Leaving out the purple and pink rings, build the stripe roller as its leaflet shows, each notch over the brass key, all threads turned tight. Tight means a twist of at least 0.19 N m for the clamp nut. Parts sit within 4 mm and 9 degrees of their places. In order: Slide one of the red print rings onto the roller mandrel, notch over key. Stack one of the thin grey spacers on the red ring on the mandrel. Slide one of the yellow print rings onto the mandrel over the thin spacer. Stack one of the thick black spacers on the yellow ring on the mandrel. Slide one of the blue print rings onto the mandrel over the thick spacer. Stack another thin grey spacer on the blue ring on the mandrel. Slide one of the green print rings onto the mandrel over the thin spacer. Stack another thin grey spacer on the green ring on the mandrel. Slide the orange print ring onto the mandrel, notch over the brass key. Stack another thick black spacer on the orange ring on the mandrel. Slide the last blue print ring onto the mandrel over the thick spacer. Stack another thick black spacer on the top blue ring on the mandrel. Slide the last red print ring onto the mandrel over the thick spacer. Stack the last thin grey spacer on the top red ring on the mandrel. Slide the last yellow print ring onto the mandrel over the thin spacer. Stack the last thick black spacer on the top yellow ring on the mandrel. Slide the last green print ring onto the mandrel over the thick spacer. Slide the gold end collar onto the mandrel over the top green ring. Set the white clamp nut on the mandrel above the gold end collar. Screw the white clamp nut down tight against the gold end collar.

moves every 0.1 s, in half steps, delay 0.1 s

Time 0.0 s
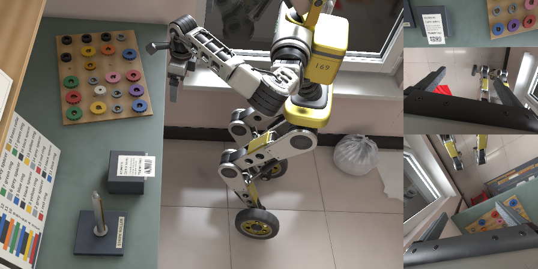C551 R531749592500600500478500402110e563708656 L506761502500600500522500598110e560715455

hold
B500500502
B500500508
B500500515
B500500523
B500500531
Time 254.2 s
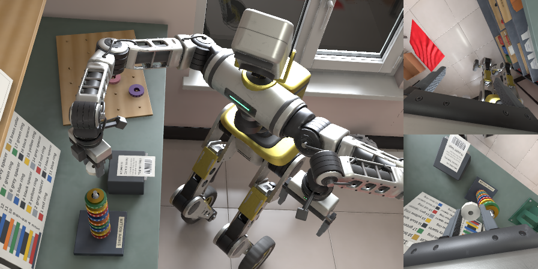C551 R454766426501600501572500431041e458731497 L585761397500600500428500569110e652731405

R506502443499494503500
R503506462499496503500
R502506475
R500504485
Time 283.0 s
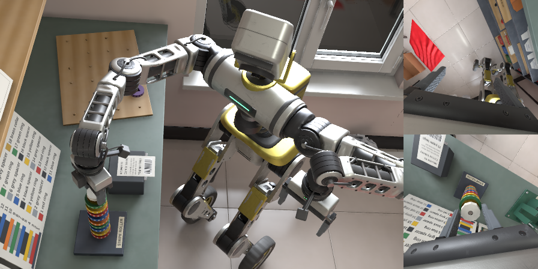C551 R456772413501600500564500424050e468734482 L585761397500600500428500569110e652731405

hold
hold
R500500500
R500500500500508500500
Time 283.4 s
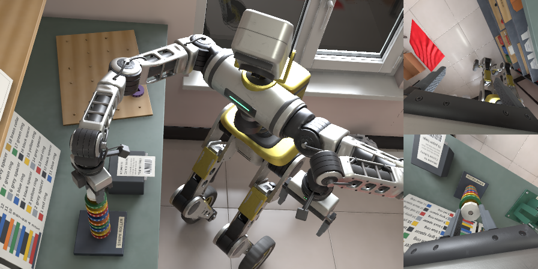C551 R456772413501600500564500423038e468734482 L585761397500600500428500569110e652731405

R500500500500538500500
R500500500500572500490
R500500500500596500500
R500500500500606500500
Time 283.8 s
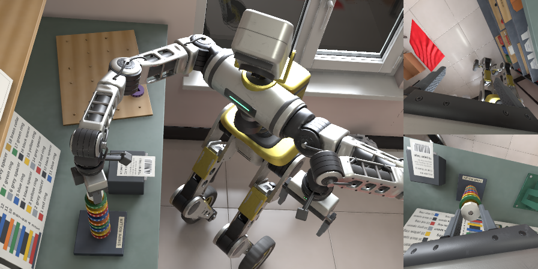C551 R456772413500600500533500406038e468734482 L585761397500600500428500569110e652731405

R500500500500610500500
R500500500500612500500
R500500500500614500500e501490502
R500500500500614500500
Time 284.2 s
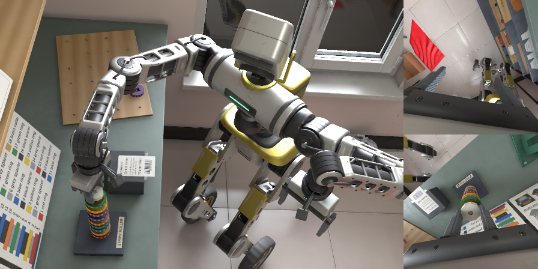C551 R456772413500600500455500411038e468733482 L585761397500600500428500569110e652731405

R499500498500612500500
R499500498502612499500
R499500498500614500500
R499500498500614500500
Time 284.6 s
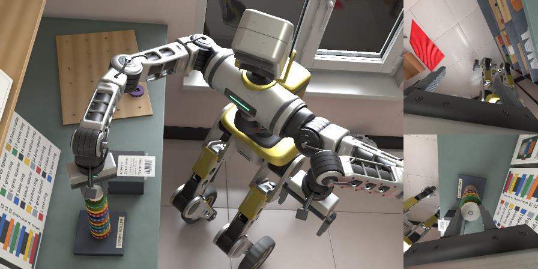C551 R456772413500600500404500472038e468732482 L585761397500600500428500569110e652731405

R499500498499612498500
R499500498499612498500
R499500498499614498500
R499500498499614498500
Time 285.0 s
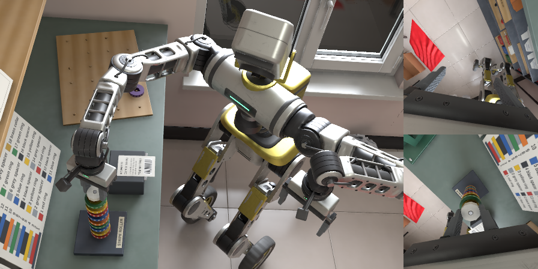C551 R456772413500600500415500552038e468731483 L585761397500600500428500569110e652731405

R499500498499612498500
R499500498499612498500
R497500499499614498500
R497500499499614498500
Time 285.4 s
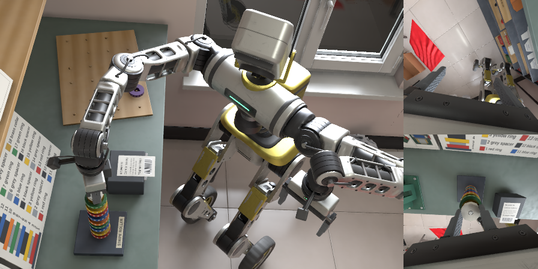C551 R456772413500600500490500600038e469730483 L585761397500600500428500569110e652731405

R497500499499612498500
R497500499499610498500
R497500499499600498500
R498500501500586500500
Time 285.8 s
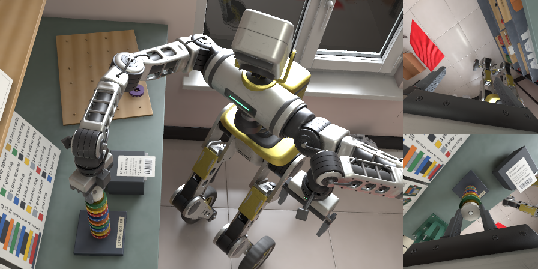C551 R456772413500600500557500582038e469730482 L585761397500600500428500569110e652731405

R498500501498568501500
R498500501498552501500
R498500501500538500500
R498500501500526500500e503494501
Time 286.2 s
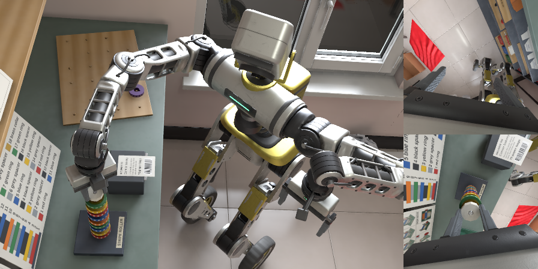C551 R456772413500600500587500550038e469729483 L585761397500600500428500569110e652731405

R498500501498514501500
hold
R498500501500506500500
hold
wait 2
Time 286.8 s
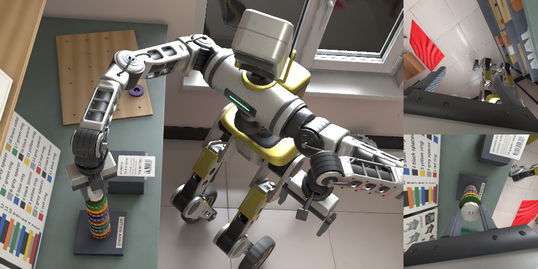C551 R456772413500600500590500544038e469729483 L585761397500600500428500569110e652731405

hold
R498500501500506500514
hold
hold
hold
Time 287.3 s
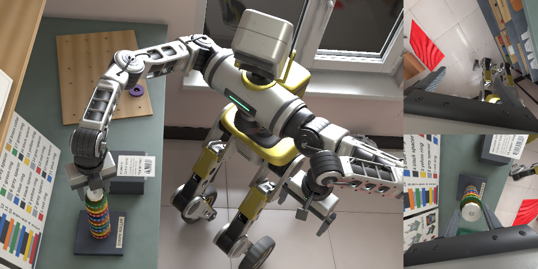C551 R455772413500600500591500542052e469729483 L585761397500600500428500569110e652731405

R502490499500500500500
R502468499500496500500
R511448504500494500500
R526438515
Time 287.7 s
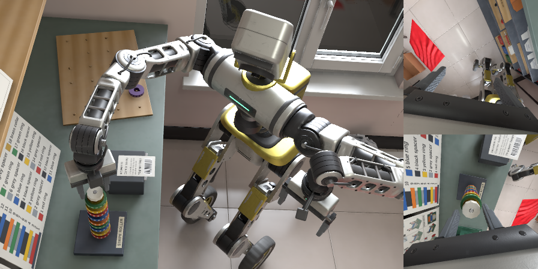C551 R456767413500600500590500544052e471726482 L585761397500600500428500569110e652731405

R545442529500498500528
R564456542
R574468551
R577474552e491452556
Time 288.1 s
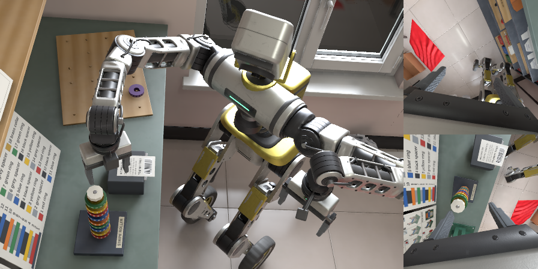C551 R467757420500600500589500545080e469720489 L585761397500600500428500569110e652731405

R570480546e506444550
R558484538e512450538
R542490528e512464528
R527494517e510476518
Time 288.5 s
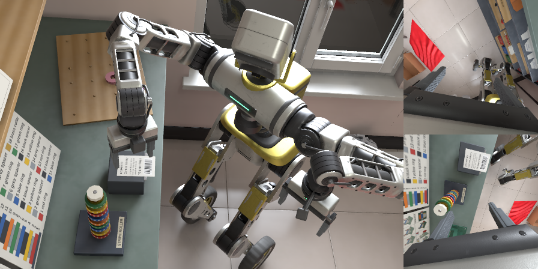C551 R480753429500600500589500545080e469710499 L585761397500600500428500569110e652731405

R515496509e508486509
hold
hold
hold
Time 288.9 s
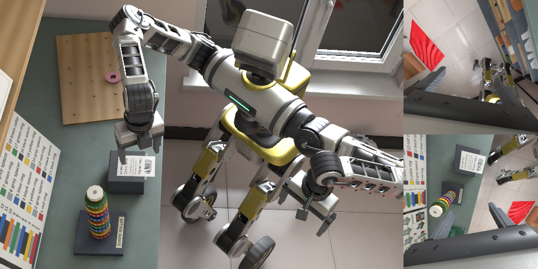C551 R483752431500600500590500545080e470706501 L585761397500600500428500569110e652731405

hold
hold
hold
hold
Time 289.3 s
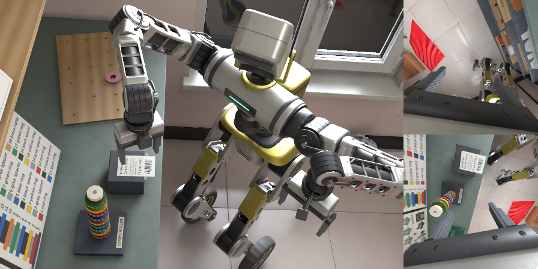C551 R483752431500600500589500545080e470706501 L585761397500600500428500569110e652731405

hold
hold
hold
hold
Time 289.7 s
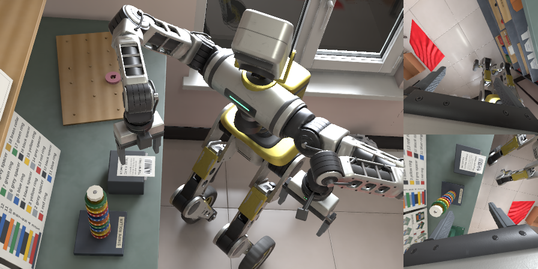C551 R483752431500600500589500545080e470706501 L585761397500600500428500569110e652731405

done
